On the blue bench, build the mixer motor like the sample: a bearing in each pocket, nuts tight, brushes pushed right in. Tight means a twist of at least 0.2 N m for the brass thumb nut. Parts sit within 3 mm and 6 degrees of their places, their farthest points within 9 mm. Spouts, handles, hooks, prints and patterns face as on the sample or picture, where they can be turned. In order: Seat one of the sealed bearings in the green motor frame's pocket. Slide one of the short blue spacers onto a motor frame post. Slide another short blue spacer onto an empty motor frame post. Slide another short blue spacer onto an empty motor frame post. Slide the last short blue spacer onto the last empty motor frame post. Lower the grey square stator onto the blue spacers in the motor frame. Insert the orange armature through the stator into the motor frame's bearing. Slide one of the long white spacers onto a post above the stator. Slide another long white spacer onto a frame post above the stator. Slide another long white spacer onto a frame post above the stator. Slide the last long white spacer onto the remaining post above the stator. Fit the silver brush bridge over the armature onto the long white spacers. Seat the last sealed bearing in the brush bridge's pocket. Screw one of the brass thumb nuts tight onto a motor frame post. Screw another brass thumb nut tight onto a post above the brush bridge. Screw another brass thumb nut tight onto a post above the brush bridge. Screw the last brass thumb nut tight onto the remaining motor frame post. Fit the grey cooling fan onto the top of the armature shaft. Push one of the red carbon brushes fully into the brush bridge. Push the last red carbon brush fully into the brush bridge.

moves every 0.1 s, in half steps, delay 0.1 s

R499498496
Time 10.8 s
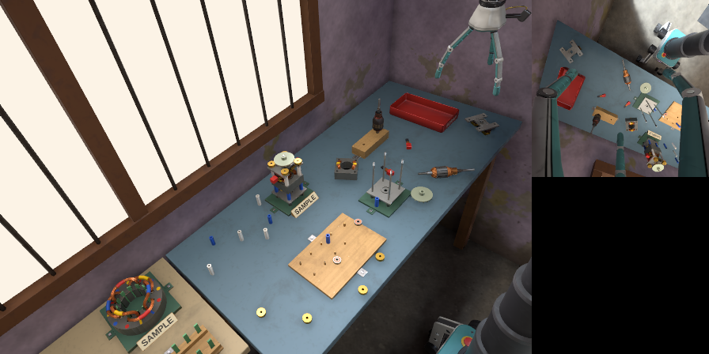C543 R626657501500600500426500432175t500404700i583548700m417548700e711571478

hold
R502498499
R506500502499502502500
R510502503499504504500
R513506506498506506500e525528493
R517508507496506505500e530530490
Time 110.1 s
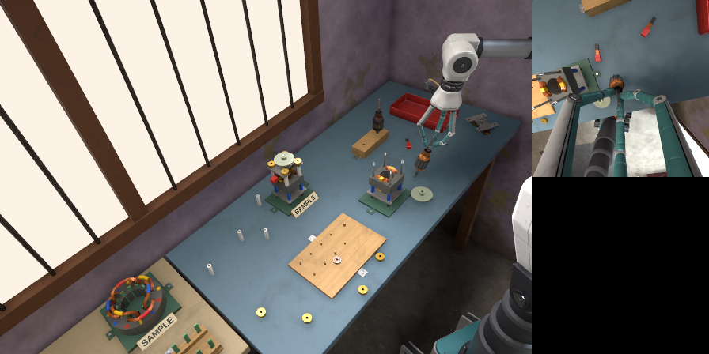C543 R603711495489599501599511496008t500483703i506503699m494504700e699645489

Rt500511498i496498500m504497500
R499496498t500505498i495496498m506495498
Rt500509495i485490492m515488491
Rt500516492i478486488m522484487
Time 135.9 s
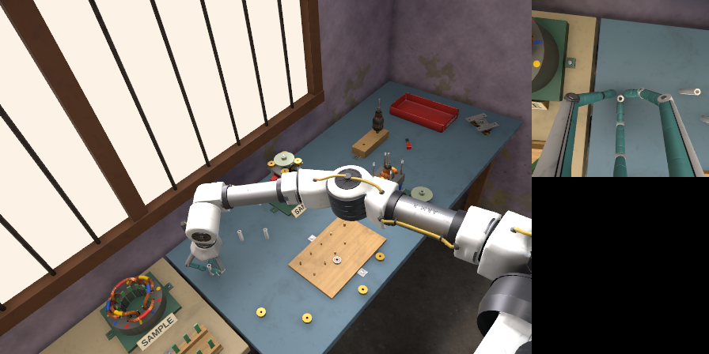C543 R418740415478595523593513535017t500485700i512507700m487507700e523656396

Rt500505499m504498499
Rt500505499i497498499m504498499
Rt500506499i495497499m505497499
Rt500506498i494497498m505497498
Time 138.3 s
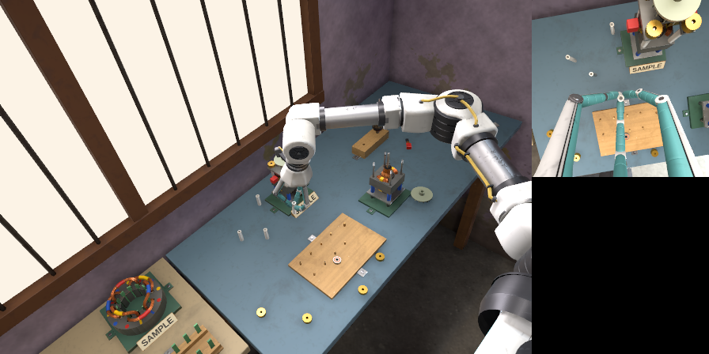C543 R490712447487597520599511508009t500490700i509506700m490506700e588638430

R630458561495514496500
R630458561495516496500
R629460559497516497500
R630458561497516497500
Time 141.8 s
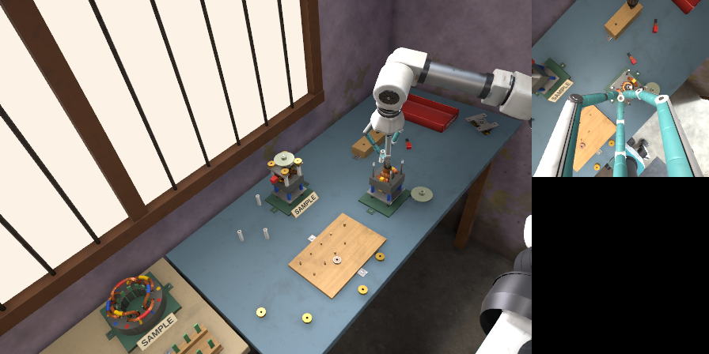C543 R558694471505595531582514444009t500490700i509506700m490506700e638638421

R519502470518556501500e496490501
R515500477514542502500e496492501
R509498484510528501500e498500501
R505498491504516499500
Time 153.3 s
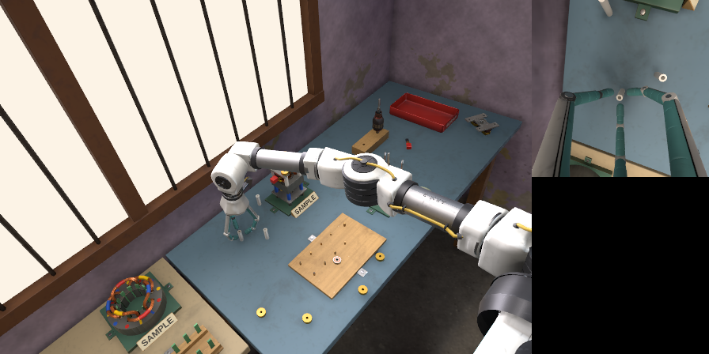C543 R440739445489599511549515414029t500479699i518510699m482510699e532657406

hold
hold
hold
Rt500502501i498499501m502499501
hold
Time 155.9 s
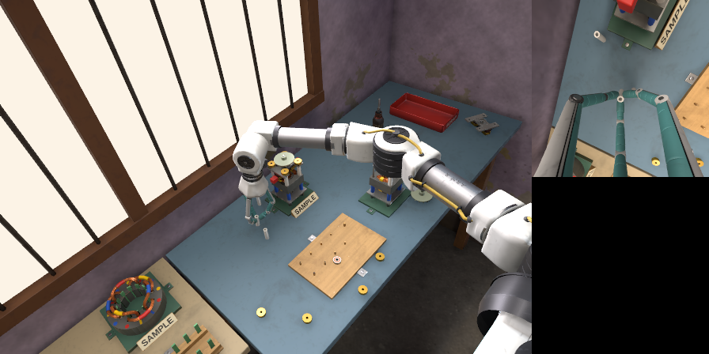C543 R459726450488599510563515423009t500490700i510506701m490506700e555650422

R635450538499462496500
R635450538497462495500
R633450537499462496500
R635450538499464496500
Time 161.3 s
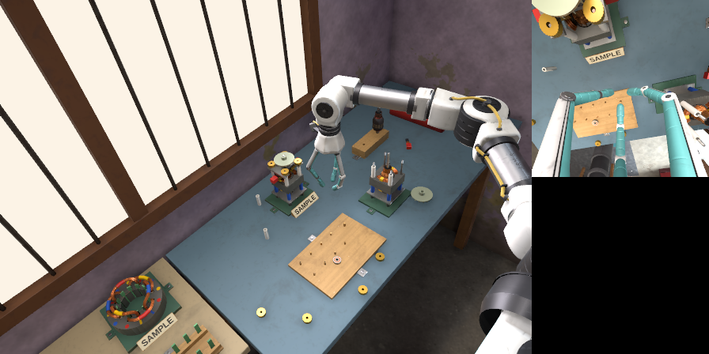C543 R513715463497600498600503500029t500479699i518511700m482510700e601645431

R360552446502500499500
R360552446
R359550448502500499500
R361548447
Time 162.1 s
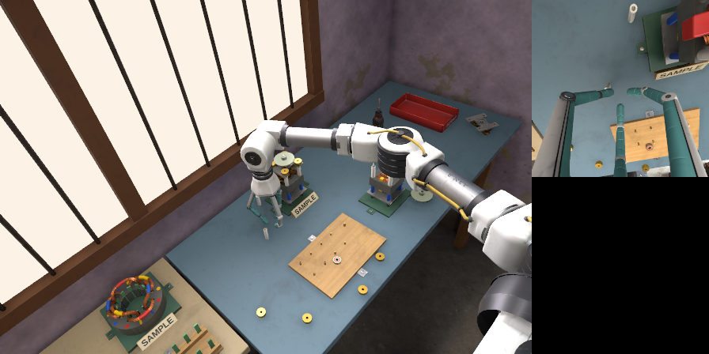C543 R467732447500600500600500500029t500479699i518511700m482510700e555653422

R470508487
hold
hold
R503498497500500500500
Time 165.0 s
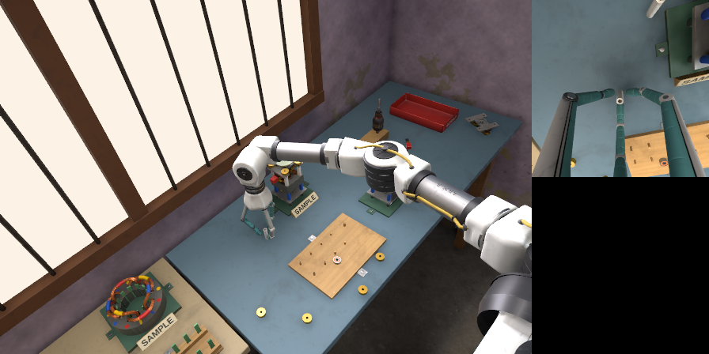C543 R461742445500600500600500500024t500481701i516509701m484509701e546658417

Rt500504500i495497499m504498500
Rt500505499i495497499m504497499
Rt500505499m504497499
Rt500505499i497498499m504497499
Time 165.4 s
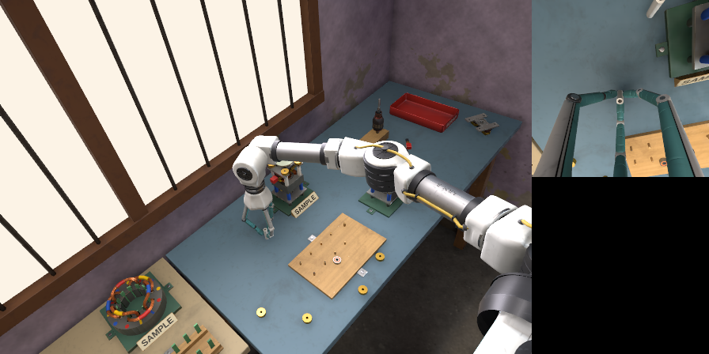C543 R461742445500600500600500500012t500487700i510506700m489506700e546658417

Rt500505499i497498499m504498499
Rt500505499i496498499m505497499
Rt500505499
Rt500506498i496498499m505496498
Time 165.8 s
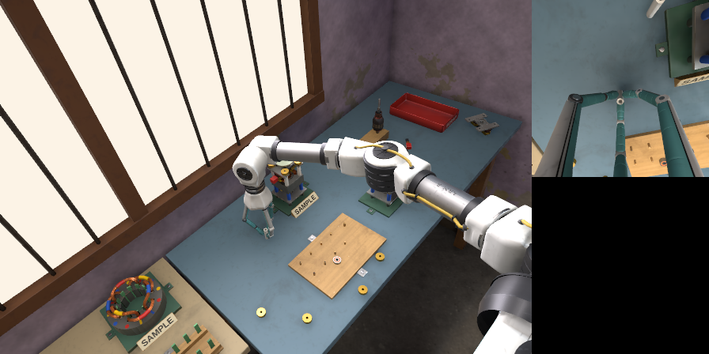C543 R461742445500600500600500500009t500490700i509506700m490506700e546658417

R501494496m505495498
R501480498t500506498i495497499
R504462499
R525442507500496500500
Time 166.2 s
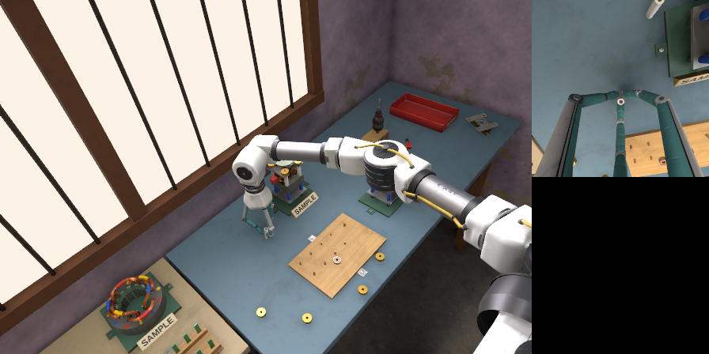C543 R461740445500600500600500500009t500490700i509506700m490506701e546658417

R553432518500492500500
R592432535500488500500
R617436547500484500500
R632442554500482500500
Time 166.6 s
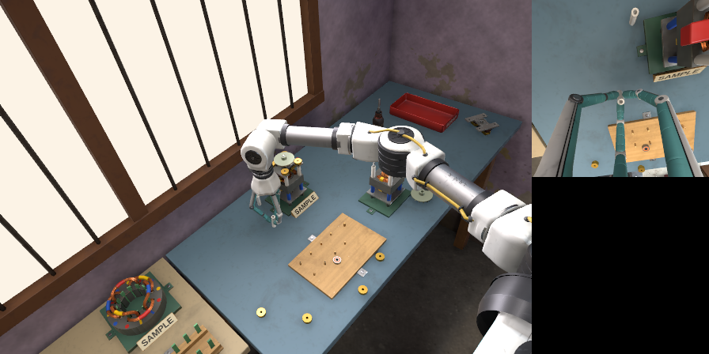C543 R472730449500600500600500505009t500490700i509506701m490506701e555652422

R636444555500480500500
R637444553499480498500
R637444553499480498500
R635444552499480498500
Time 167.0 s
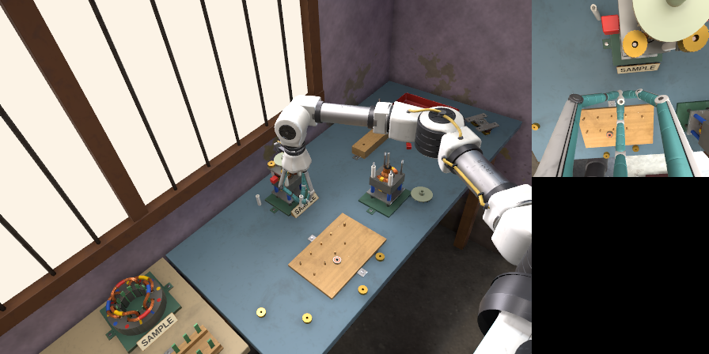C543 R495720459499600501599501517009t500490700i509506701m490506701e578648430

R634444554500480500500e608474507
R637444553500480500500
R637444553500480500500
R637444553501480498500
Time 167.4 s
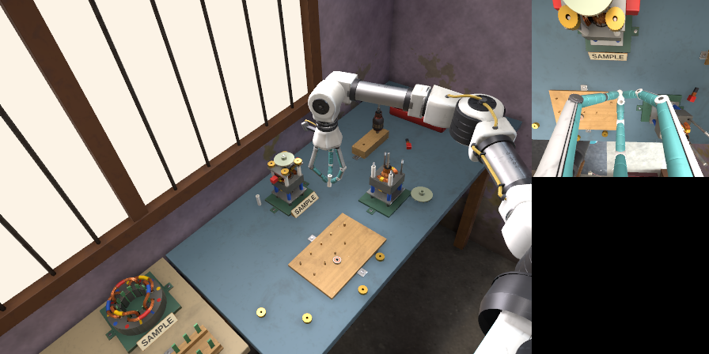C543 R519711469499600500596501529009t500490700i509506701m490506701e599643431

R634444554501480498500
R634444554501480498500
R632446554499480498500
R621460548499482498500
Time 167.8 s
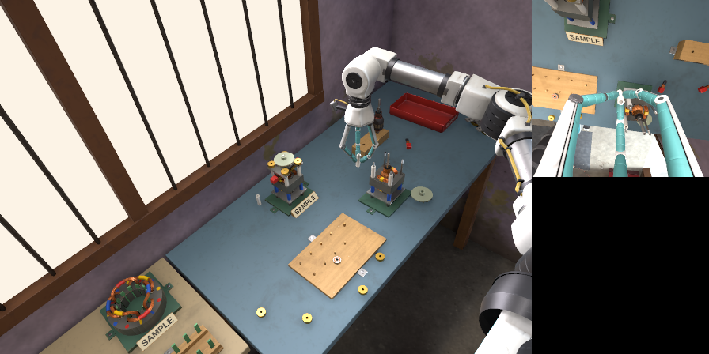C543 R543702479499600501592500540009t500490700i509506701m490506701e616641429

R607474542501484498500
R581490530500488500500
R556496521500492500500
R529500508
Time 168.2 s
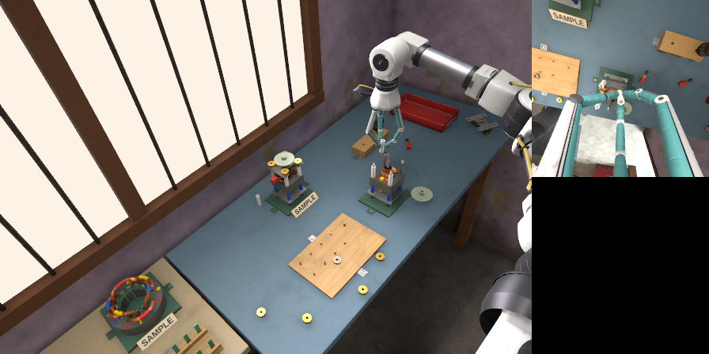C543 R561698487499600500587501549009t500490700i509506701m490506701e626641426

R510500501501498498500
hold
R499496496
hold
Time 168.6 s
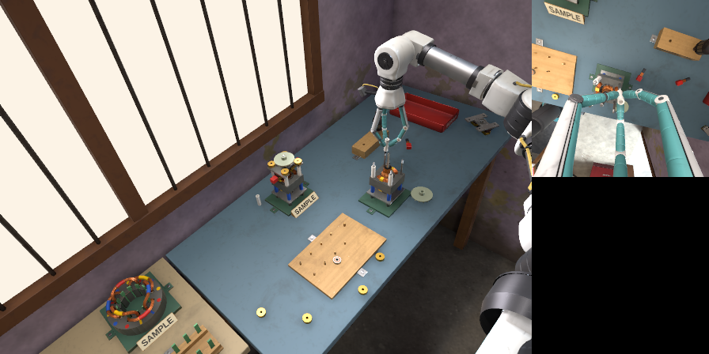C543 R564698488500600500587500550009t500490700i509506701m490506701e627641426

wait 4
R497502495504500493500
R493506494508500488500
R492512493508500488500
R493516496
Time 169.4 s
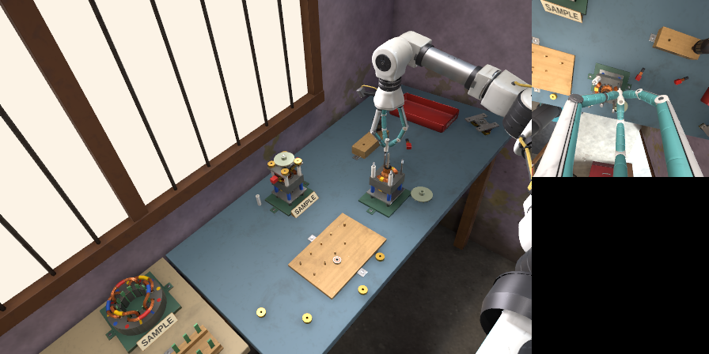C543 R564699488503600502587496550009t500490700i509506701m490506701e626641426

R499530498
R501544498
R501558496
R499564496
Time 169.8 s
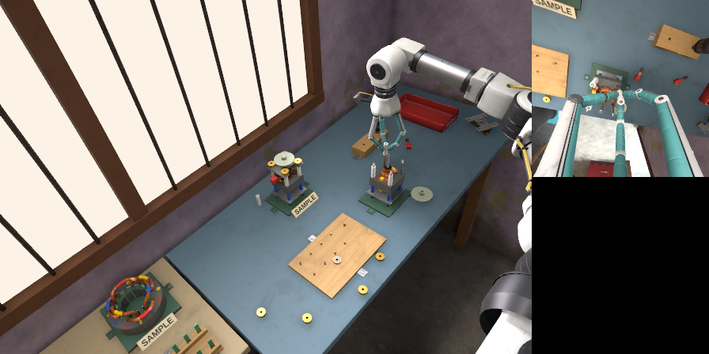C543 R563704488506600503587493549009t500490700i509506701m490506701e626642427

R501556496
R501540496
R501520496
hold
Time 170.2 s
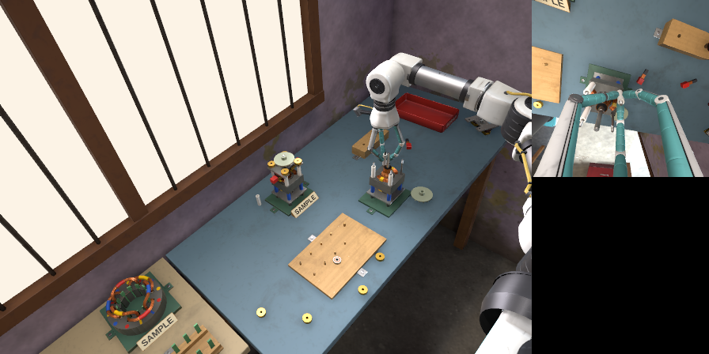C543 R563714488506600503587493550009t500490700i509506701m490506701e627646427

hold
hold
R499496498t500501500i499499499m504496498
R499492498m501499500e498492499
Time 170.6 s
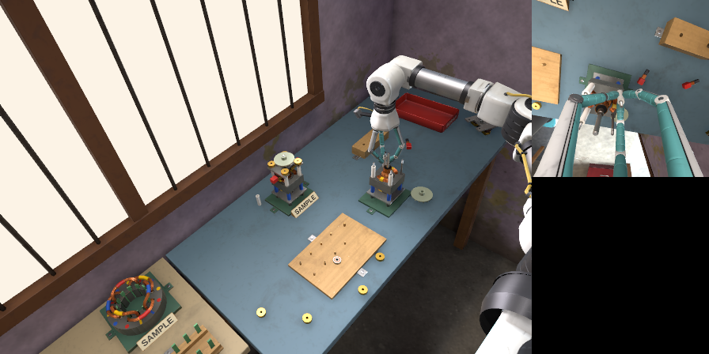C543 R563715487506600503587493549009t500490700i509506701m490506701e627646426

R499478498t500499500i501500500m499500500
R499458498i501501500m499501500
R493430496502500501500t500498499i502501500m498501499
R481412494t500498500i502501500m498501500
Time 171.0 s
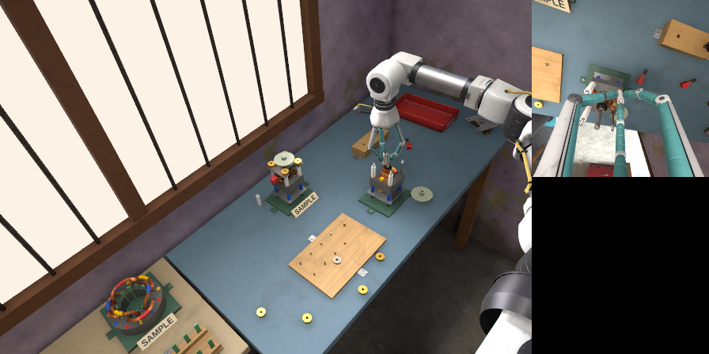C543 R563711488506600504587493549012t500489700i510507700m488507701e627644426

R438422490505498504500t500495500i505503500m496503500
R395448488509498505500t500492500i507504499m493504499
R358472485510496507500m495503498
R348482486512496508500m498501499
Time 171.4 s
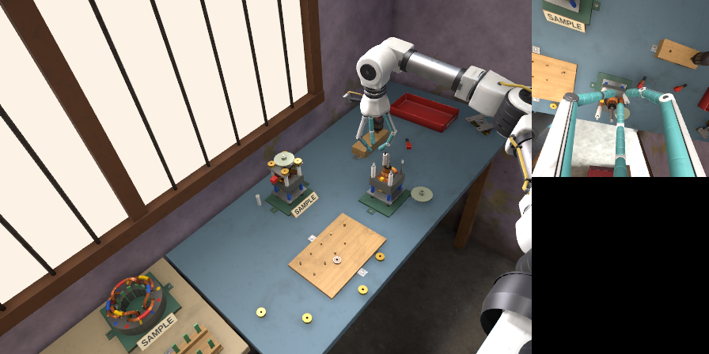C543 R551700487504600507586493550026t500482700i516510700m482511700e621640428

R346486484512496510500i501500500
R349488482512496510500m502499500
R348488484512496510500
R348488484512496510500
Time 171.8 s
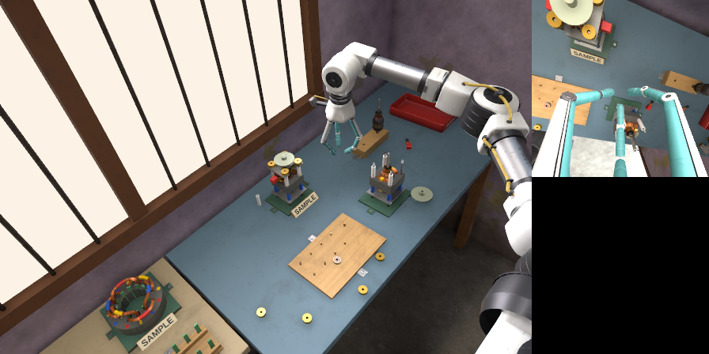C543 R524698485499599513585494552029t500480700i518511700m482511700e604638430

R348486484514496510500
R348488484514498510500
R348492484514498510500
R348498484512496510500
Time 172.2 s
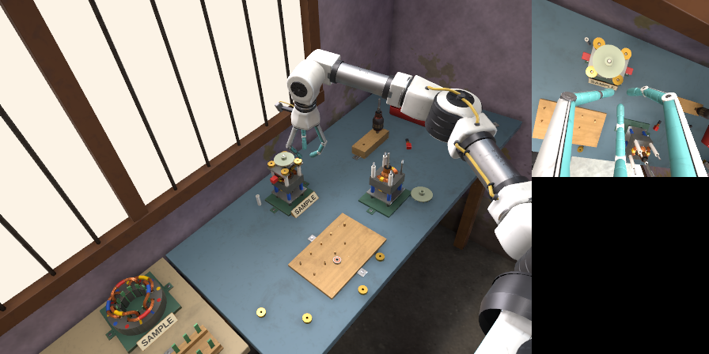C543 R497696484493598520585495553029t500480700i518511700m482510699e584637430

R351512483512496510500
R355528484512496510500
R367556486512498510500
R385584487512498508500
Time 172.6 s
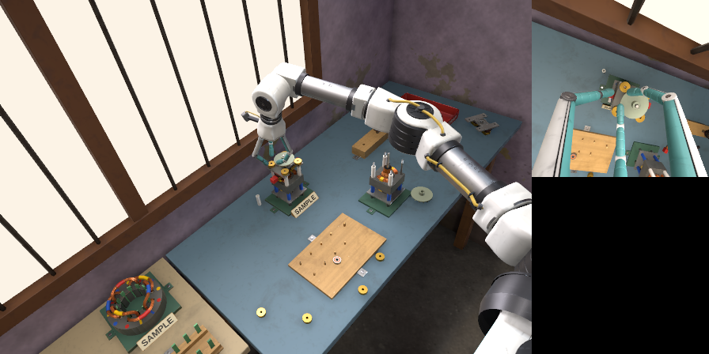C543 R470699482487596526584496554029t500480700i518511700m482510699e562638424

R422614489508498507500
R454628493
R484626497
R495612496
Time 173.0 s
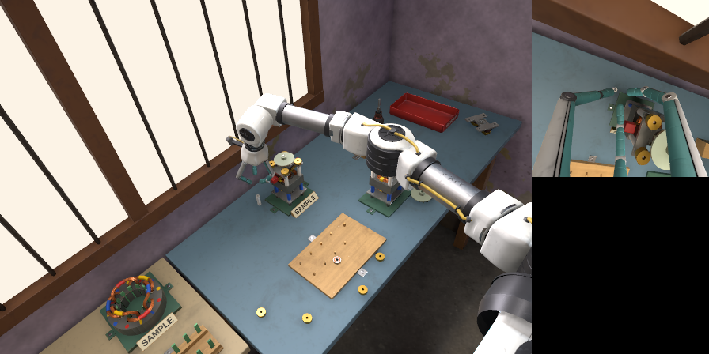C543 R456719481484594530584496555029t500480700i518511700m482510699e548647418

R501584498502500501500
R501556496
R501528496
hold
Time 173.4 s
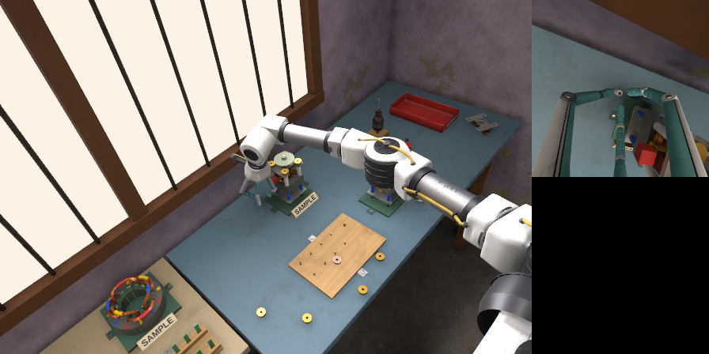C543 R456734482484594530583496555029t500480700i518511700m482510699e546655417

hold
hold
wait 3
R498508499
R498520501
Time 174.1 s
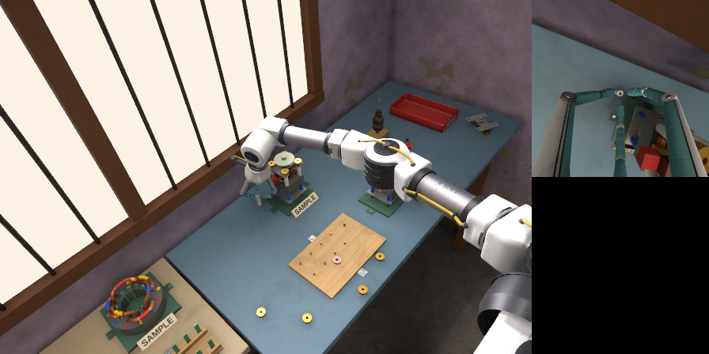C543 R456735482484594530583496555029t500480700i518511700m482510699e546656417

R495528503
R497526503
R498514501
hold
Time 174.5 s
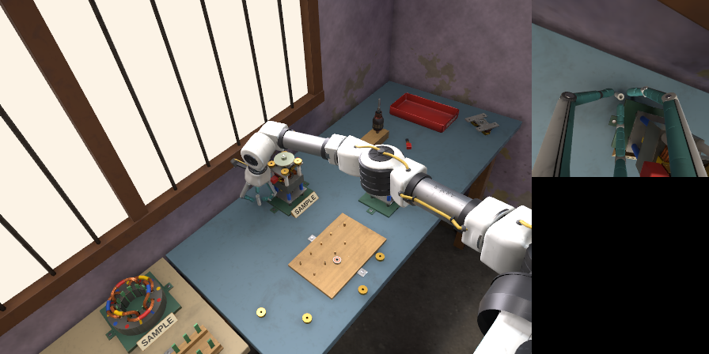C543 R455739483484594530583496555029t500480700i518511700m482510699e543659415

hold
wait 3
Rt500502501i498499501m502499501
hold
Rt500502501m502499501
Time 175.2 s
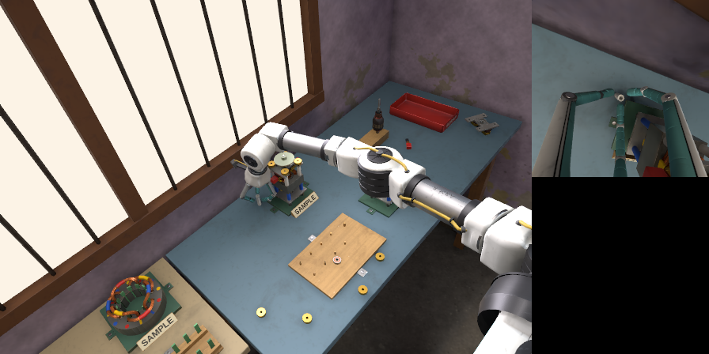C543 R454740483484594530583496555027t500481700i517510700m483510700e542659414

Rt500504500i497498500m503498500
Rt500504500i496498500m504498500
Rt500505500i496498500m504498500
Rt500505499i496498499m504498499
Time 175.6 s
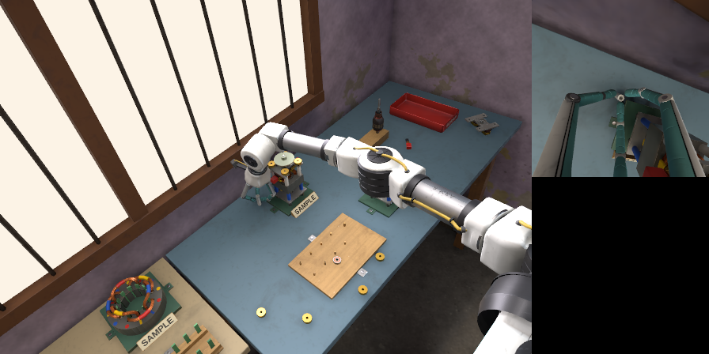C543 R454740483484594530583496555018t500485701i514508700m487508700e542659414

Rt500505499i496497499m504497499
Rt500504499i496497499m504497499
Rt500504500
Rt500505499i496498500m504498500
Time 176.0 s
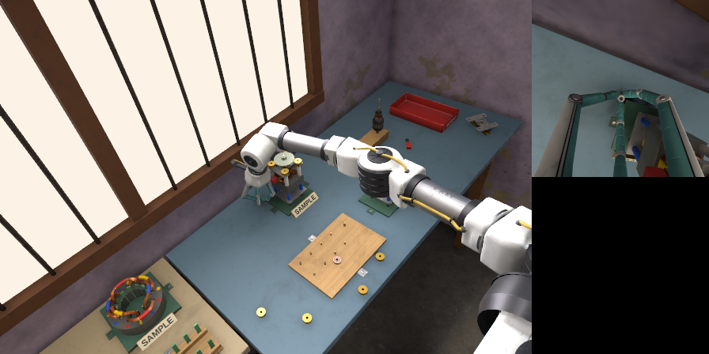C543 R454740483484594530583496555011t500489700i510506700m490506700e542659414

Rt500506498m504497499
Rt500505498m505497498
R502496494i494496498m505496498
R503484490m505495498
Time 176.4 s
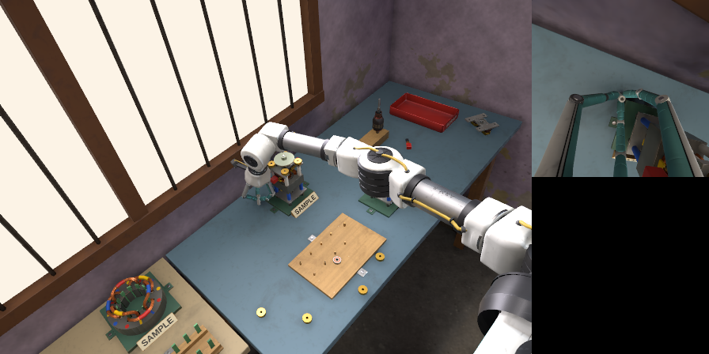C543 R455740483484594530583496555009t500491700i510506701m490507701e542659414

R506464487
R511434484
R513408485
R518380489498504501500
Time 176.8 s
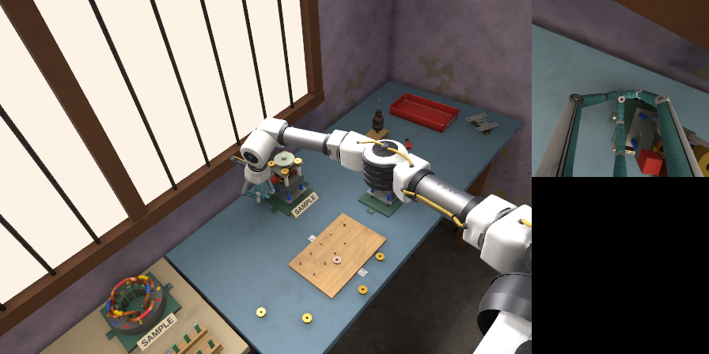C543 R455733482484594531584496555009t500491700i509506701m489506701e545657416

R521364492498506501500
R537358494496512501500
R554360493494518500500
R577370494494524500500
